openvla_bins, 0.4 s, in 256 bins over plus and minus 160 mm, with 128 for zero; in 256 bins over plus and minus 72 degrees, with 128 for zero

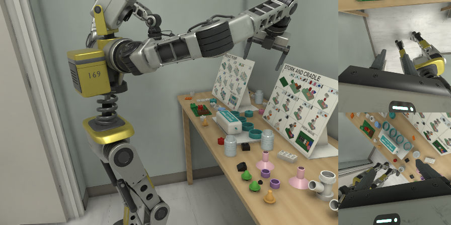R 339 -189 916, -6 67 74, 87 40 -29, 110. L -56 -242 1260, 9 93 36, -14 37 -92, 46. Base. Camera 552, -9 -93 -36

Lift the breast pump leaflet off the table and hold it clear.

128 128 128 128 128 128 255 128 128 128 128 128 128 106 76 123 148
